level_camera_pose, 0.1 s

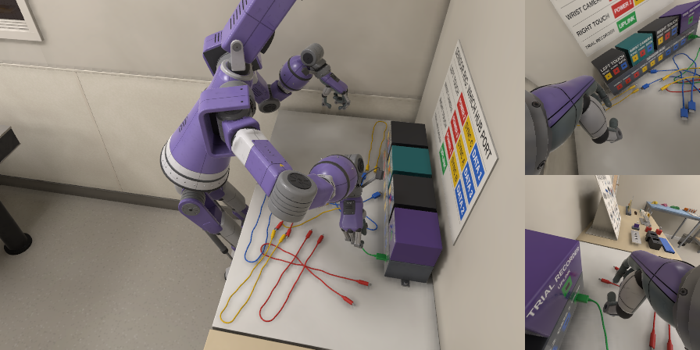R 267 939 701, 35 93 -13, -36 0 -93, 11, tips 17 28 106, 17 66 108, 6 43 74, -10 40 65. L 253 872 1266, -1 98 -17, -92 6 40, 14, tips 17 -26 107, 17 -68 108, 6 -43 74, -10 -40 66. Base. Camera 1041, -2 69 72, 100 3 0
R567735425535593487464500407011t500500500i500500500m500500500r500500500 L563718567499598483408506540014t500500500i500500500m500500500r500500500 B500500500

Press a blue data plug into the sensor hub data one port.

Rr500500501 Lt500500499m500500499r499500500
